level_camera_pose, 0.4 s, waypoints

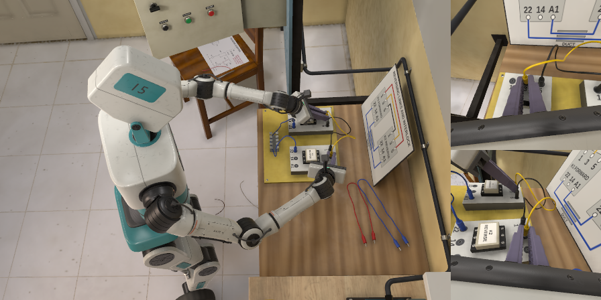R 234 1639 973, 24 54 81, 96 0 -28, 10. L 230 1644 1164, 70 69 17, 24 0 -97, 11. Base. Camera 1708, -9 84 53, 99 11 0
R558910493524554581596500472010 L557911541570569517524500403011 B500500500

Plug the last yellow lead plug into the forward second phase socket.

R559911493523554581596500472000 L557916541569571517524500403000
